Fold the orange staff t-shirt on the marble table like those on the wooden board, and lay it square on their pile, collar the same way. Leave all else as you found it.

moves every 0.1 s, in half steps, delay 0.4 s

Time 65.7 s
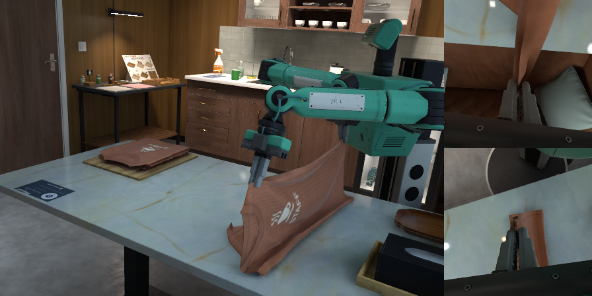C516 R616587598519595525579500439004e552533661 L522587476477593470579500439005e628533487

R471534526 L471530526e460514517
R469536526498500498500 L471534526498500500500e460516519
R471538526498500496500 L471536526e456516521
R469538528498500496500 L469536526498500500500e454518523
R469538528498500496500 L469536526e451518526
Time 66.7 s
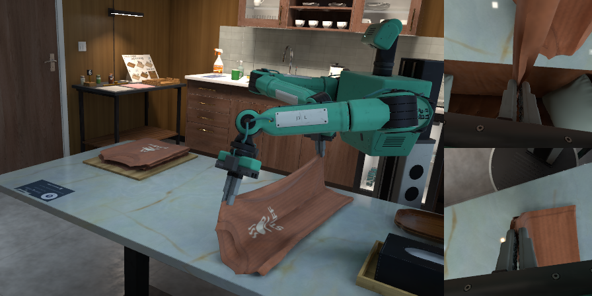C516 R600606610523595521579494439004e544547682 L506606488478592469579498439005e610538497

R465536528493500493500 L465534530496500498500
R465534530493500493500 L465532528496500498500
R465534530493500491500 L465530528496500498500e448520550
R467534530493500491500 L467530528496500498500e453524550
R469532528493500493500 L469526528494502499500e455528550
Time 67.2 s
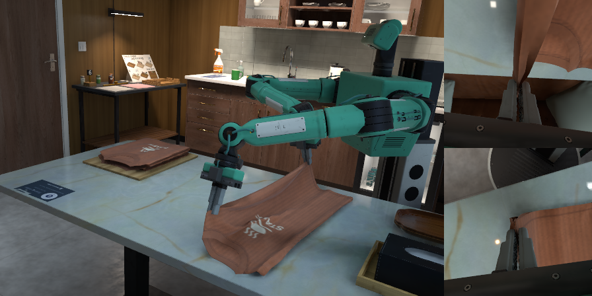C516 R590617617529594517579487440004e542555696 L497617495480592466579495440005e598545505

R469530526493500493500 L471530526
R471528524495500493500 L471524524496500498500
R473526523495500493500 L473524523496500498500
R475526523495500493500 L475522523496500498500
R477522523495500495500 L476520521496500498500
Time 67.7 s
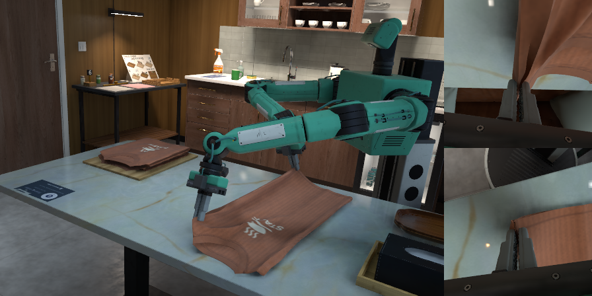C516 R582626624536593511577477441004e543561708 L489626502482591463579491439005e589549515

R476520519495500495500 L478518519
R480518516495500495500 L482516516496500500500
R486516514496500496500 L486512514
R491508509 L493506511
hold
